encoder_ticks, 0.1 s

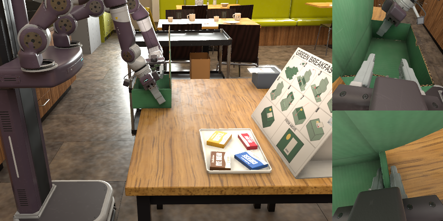R joints -14 40 17 110 34 -20 -22, 508 -119 39, 51 -7 -86, 0 -100 8, 15. L joints 16 63 13 85 -110 -79 14, 472 92 79, 1 -96 -29, -100 1 -9, 52. Torso joints 686. Base. Camera 558 -1409 520, -2 92 -38, 100 2 -2
1886,2505,2244,3305,2433,1819,1797,15,2228,2763,2192,3016,800,1150,2208,52,686,0,0,2048

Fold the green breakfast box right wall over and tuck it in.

1902,2492,2261,3295,2369,1835,1853,0,2227,2779,2192,3004,803,1152,2207,54,685,0,0,2048
